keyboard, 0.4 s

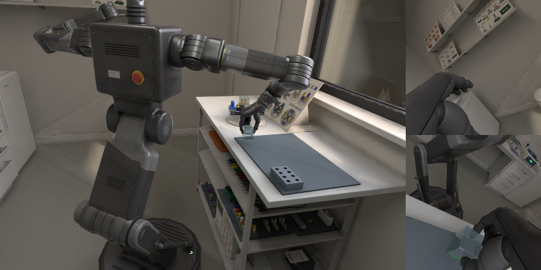R 225 469 1112, 0 100 0, -100 0 -1, 21, tips 15 21 124, 17 70 126, 7 44 68, -10 40 60, -21 40 55. L -530 94 1545, -30 82 49, 43 57 -70, 96, tips 15 12 123, 21 -106 124, 4 -106 125, -13 -107 122, -28 -104 102. Base. Camera 1367, 2 41 91, 100 -4 0

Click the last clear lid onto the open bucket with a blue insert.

R> a12 r78 w81 q1 x15 middle 0 0 -4 ring 0 0 -2 little -1 1 -3
